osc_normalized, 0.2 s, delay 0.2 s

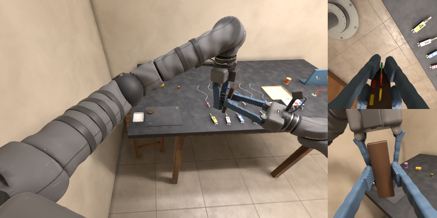R 573 -65 273, 28 96 1, 96 -28 0, 32. L 583 -31 233, -6 -14 -99, 93 -37 0, 8. Camera 98 27 631, 68 24 -69, 33 -94 0

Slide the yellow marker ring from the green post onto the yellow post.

[0.000, 0.000, 0.000, 0.009, -0.004, 0.000, 0.65, 0.019, 0.070, 0.006, 0.000, 0.000, 0.079, 0.87]
